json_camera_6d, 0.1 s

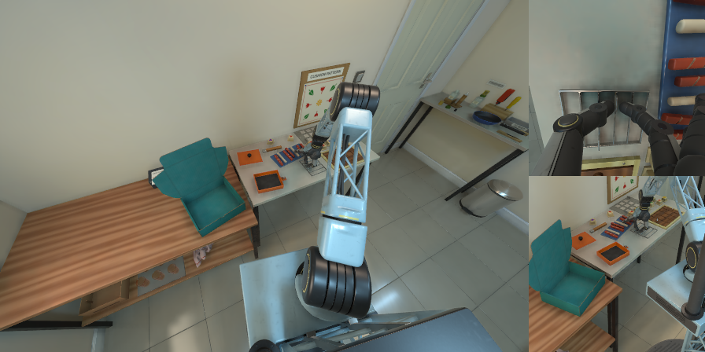R 305 -88 1234, -6 55 83, -42 -77 48, 7, tips 0 -16 176, 30 124 157, 0 14 178, -30 124 157. Camera 918, 0 -64 -77
{"arm": {"position": [0.305, -0.088, 1.234], "rotation": [-0.906, 0.321, -0.276, -0.420, -0.768, 0.484], "gripper": 0.007, "thumb": [0.000, -0.016, 0.176], "index": [0.030, 0.124, 0.157], "middle": [0.000, 0.014, 0.178], "ring": [-0.030, 0.124, 0.157]}}

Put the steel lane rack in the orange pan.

{"arm": {"position": [0.305, -0.087, 1.234], "rotation": [-0.906, 0.321, -0.275, -0.419, -0.768, 0.484], "gripper": 0.000, "thumb": [0.000, -0.011, 0.176], "index": [0.030, 0.125, 0.157], "middle": [0.000, 0.008, 0.178], "ring": [-0.030, 0.125, 0.157]}}
